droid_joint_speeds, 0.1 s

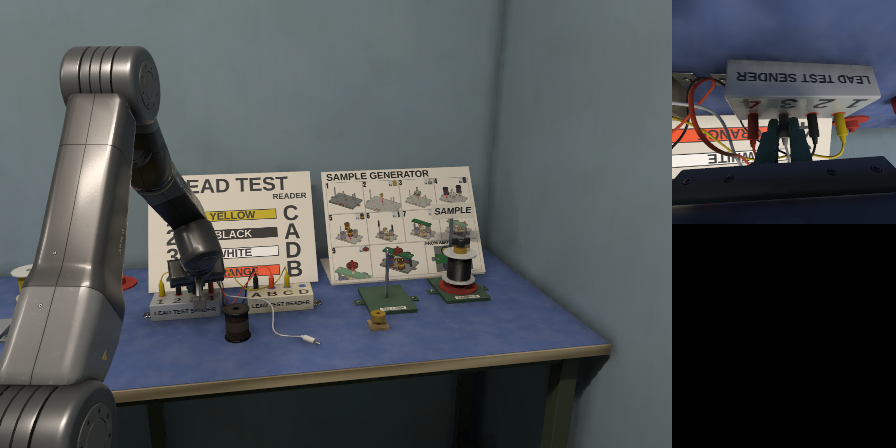R joints -39 45 81 66 18 -80, 546 437 61, 36 65 -67, -88 48 0, 11. Torso joints 395. Base. Camera -83 -516 535, 73 62 -29, 65 -76 0

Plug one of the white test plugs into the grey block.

[0.00, 0.01, -0.01, -0.01, 0.00, 0.01, 0.76, 0.000, 0.000, 0.000, 0.00]
